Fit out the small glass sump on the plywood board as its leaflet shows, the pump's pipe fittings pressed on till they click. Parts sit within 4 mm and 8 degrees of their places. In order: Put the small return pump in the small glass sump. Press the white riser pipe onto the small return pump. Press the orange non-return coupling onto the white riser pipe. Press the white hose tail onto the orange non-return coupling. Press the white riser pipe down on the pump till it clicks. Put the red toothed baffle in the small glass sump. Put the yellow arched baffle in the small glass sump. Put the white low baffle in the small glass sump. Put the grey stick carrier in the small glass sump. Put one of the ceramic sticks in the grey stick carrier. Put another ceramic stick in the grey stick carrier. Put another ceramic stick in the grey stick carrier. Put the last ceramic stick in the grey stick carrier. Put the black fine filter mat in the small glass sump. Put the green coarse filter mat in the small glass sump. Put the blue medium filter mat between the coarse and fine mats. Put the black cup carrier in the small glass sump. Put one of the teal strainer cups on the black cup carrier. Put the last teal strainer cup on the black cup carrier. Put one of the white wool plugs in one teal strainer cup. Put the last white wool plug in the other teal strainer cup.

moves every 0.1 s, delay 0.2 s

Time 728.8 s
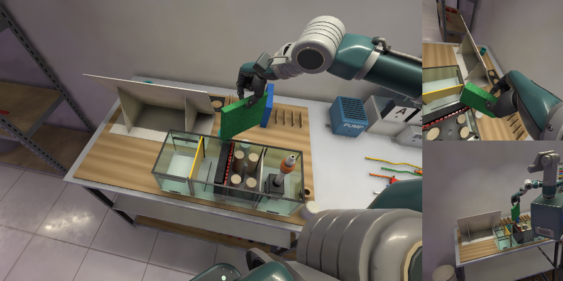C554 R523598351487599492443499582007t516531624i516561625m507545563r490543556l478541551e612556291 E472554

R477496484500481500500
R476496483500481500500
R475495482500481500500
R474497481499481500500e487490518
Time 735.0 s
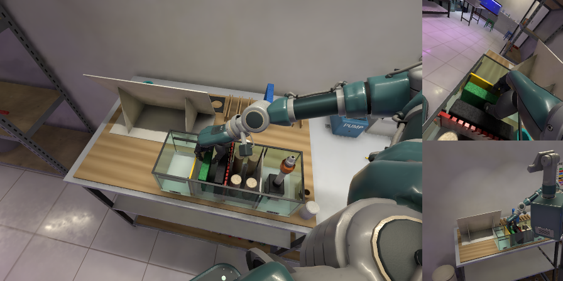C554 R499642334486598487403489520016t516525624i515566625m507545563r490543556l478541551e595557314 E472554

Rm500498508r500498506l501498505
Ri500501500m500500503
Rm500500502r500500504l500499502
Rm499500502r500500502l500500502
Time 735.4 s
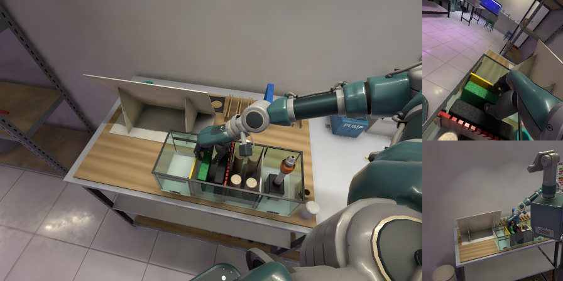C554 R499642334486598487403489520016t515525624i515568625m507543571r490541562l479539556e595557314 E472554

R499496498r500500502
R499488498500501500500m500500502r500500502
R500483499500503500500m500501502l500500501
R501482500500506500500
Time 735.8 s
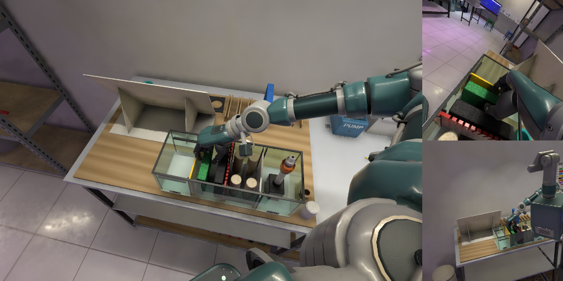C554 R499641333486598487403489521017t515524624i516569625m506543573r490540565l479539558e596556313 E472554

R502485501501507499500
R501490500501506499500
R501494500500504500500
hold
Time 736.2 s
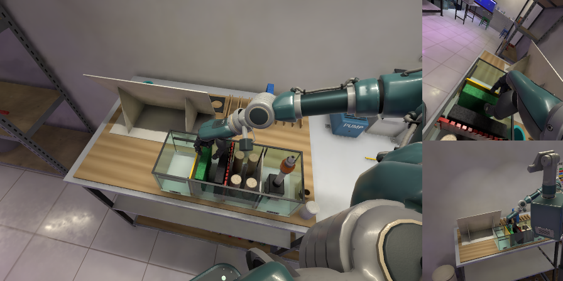C554 R499635335486598489405489528017t515524624i516569625m506544574r490541566l478539559e599555310 E472554

hold
hold
hold
Rt500499500i500502500
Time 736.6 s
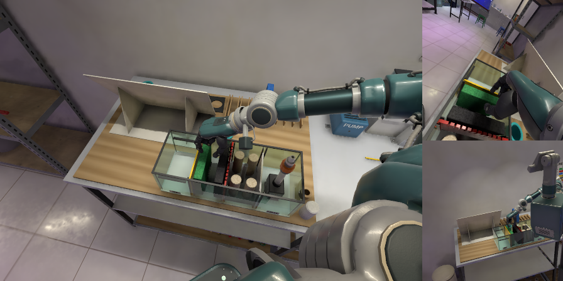C554 R500634335485598489405489531017t515524624i516569625m506544574r490541566l478539559e600555309 E472554

Rt499492502i500510502m500501508
Rt499480502i502519502m499509530
Rt500471500i505529500m498537547
Rt501473497i507525497m499552539
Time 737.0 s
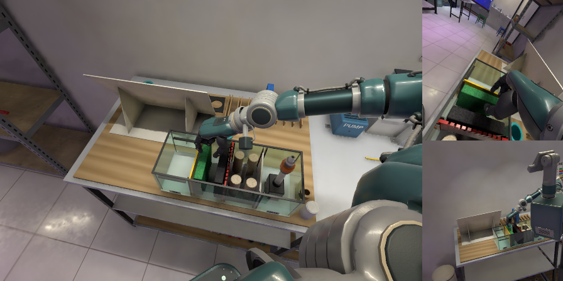C554 R500634335485598489405489531026t515519625i516576627m506544580r490541566l478539559e600555309 E472554

Ri506515497m501543519
Rt500492498m502527502
Rm501515499
hold
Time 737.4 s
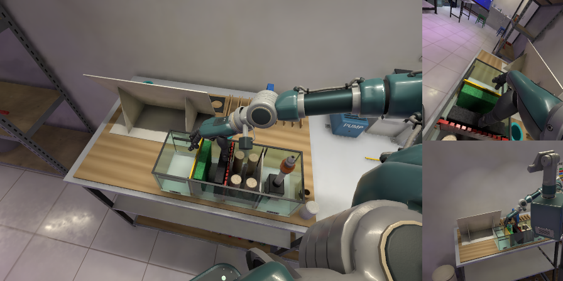C554 R500634335485598489405489531095t515490624i523603625m505595626r490541566l478539559e600555309 E472554

Ri500501500
R499497498500502500500t500505501i500495501m500493500
R500491499500505499500t500510501i500489501m500488500
R502486501501509499500t500514501i500489500m500488500
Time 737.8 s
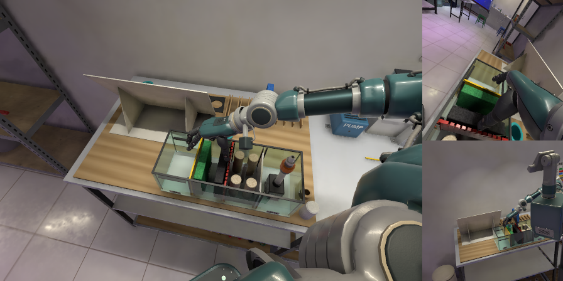C554 R500634335485598489405489531096t515488623i524605625m506606625r490541566l478539559e600555309 E472554

R505482503501513499500t500513500i500493499m500488500
R508482507501515499500t500512500i500492499m500488500
R511484511501517499500t500513500i500489500m500488500
R513489513500519499500t500513500i500489500m500488500
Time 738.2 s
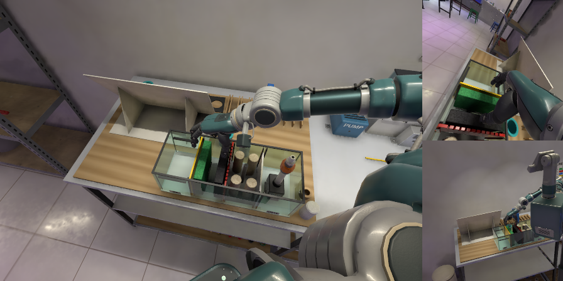C554 R501628336485599492411490545072t515504624i523591626m506590625r490541566l478539559e604555304 E472554

R514492514500520499500t500510500i500488500m500494500
R514495514500519499500t500502500i500495500m500495500
R513497514501519499500t500502500i500495500m500496500
R513498513501519499500t500501500i500499500m500498500
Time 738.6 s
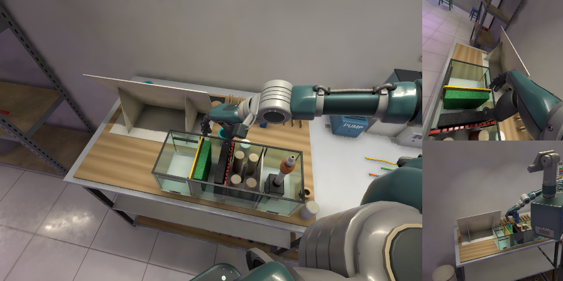C554 R507623343484599497426491567044t515518624i523577626m506577625r490541566l478539559e607555300 E472554

R513499512500519499500t500507499i500496499m500497499r500500498l501501499
R512499512500520498500t500499500i500499500m501500500r500499500l501500501
R512500513500520498500t500499500r500500501
R512500513500519499500t500498500l500500501
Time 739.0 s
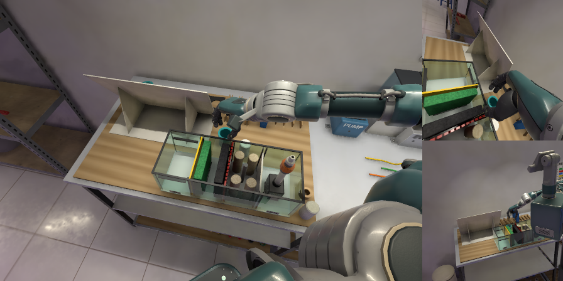C554 R513623349485599501448491585037t515521624i523573625m506573625r490541565l479539559e608555299 E472554

R512500512500519499500
R512499511500519498500
R511499512500519498500
R511499512500520498500
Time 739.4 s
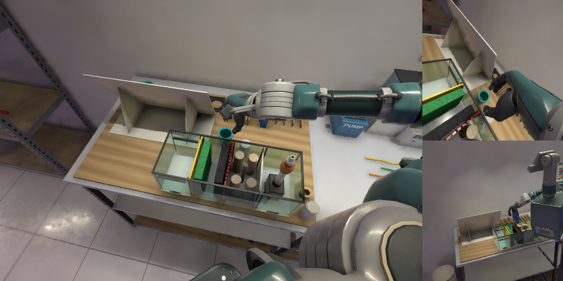C554 R519623355488599505474492596040t515519624i523574626m507574625r490540566l479539560e606555301 E472554

R511500511500520499500
R512500511499519499500
R512499511499519499500
R511499511499519498500
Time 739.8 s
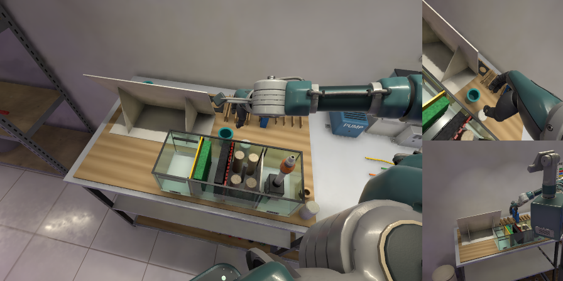C554 R524623361491599507502493600040t515519624i523574626m507574625r490540566l479539560e603555305 E472554

R511499512499519498500
R511499512499519499500e490496513
R511499512500519499500e490496512
R511499511500519499500e489497511
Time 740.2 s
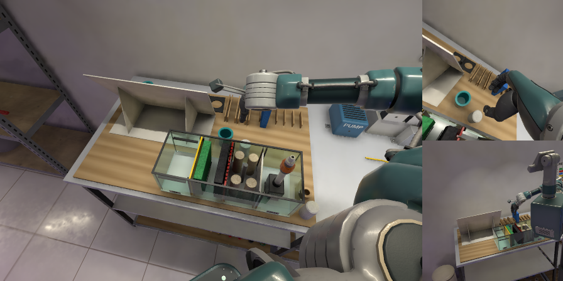C554 R529623366494600507529495595040t515519624i523574626m507574625r490540566l479539560e599554310 E472554

R511500511499520499500e489499510
R511499512499520499500e489498511
R511499512499519499500e489498510
R512499512499519499500
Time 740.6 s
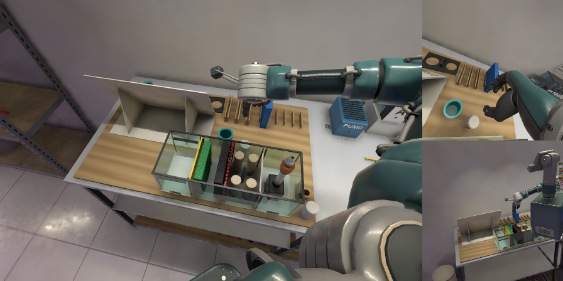C554 R534623372497600508555495583040t515519624i523574626m507574625r490540566l479539560e594553315 E472554

R512499512499519500500
R512499513499519500500
R512499513499519500500
R512499513499519499500
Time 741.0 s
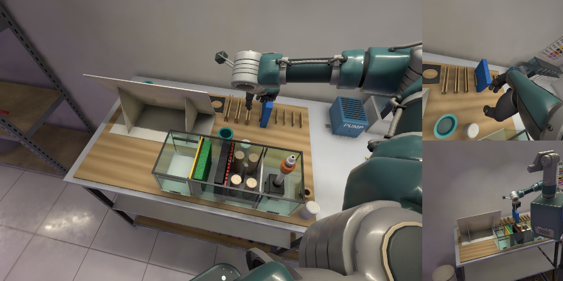C554 R539622377499600507576497565040t515519624i523574626m507574625r490540566l479539560e590552319 E472554

R513499513499519499500
R513499514499519500500
R514499514499520501500e487498508
R514500514499520500500
